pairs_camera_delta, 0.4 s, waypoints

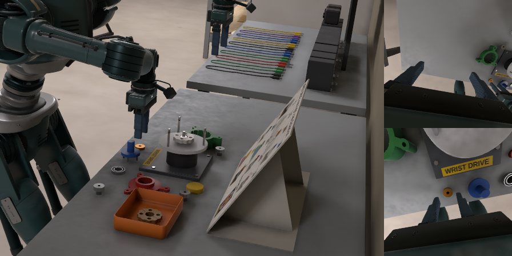R -143 9 1768, -8 93 36, -25 33 -91, 40. L 86 -254 1967, -8 93 37, -27 33 -90, 110. Base. Camera 1540, 8 -93 -37

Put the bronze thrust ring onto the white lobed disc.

R: position x=-3 y=+37 z=+15 | L: position x=+0 y=+0 z=+0 | base forward=+0 left=+0 turn_left=+0.0
